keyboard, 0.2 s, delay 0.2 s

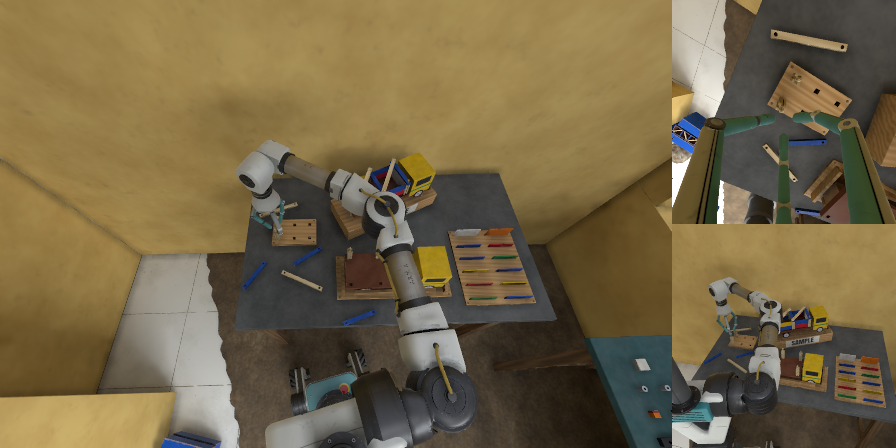R -213 884 494, 1 100 -1, 100 -1 3, 30, tips 0 -21 199, 19 11 200, -18 10 199. Base. Camera 1811, 0 87 49, 100 0 0

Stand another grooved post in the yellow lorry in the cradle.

> d1 f2 w1
